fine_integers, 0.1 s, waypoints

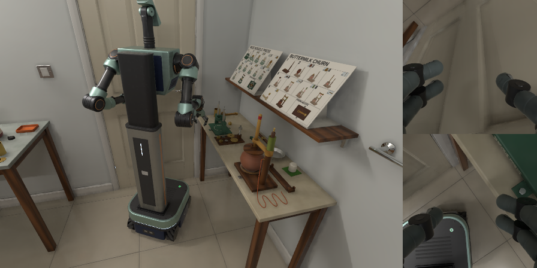R 305 -250 66, 37 -1 -93, -4 -100 0, 54, tips 0 -37 146, 12 35 146, -12 35 146. L 241 249 50, 37 -4 -93, 9 100 -1, 54, tips 0 36 146, 12 -35 146, -12 -35 147. Base. Camera -1094 -629 758, 85 22 -48, 27 -96 3
30546,-24986,6568,30810,-599,5842,5417,0,-3656,14555,1152,3471,14647,-1151,3471,14647,24093,24861,5018,1202,27565,-320,5402,0,3606,14573,1152,-3481,14634,-1151,-3531,14695,0,0,0

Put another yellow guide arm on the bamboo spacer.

35695,-24545,7587,30496,-2034,5754,5429,0,-3669,14525,1152,3505,14651,-1151,3505,14651,24106,24887,4986,1202,27566,-327,5400,0,3545,14481,1152,-3506,14634,-1151,-3521,14702,46,-11,5
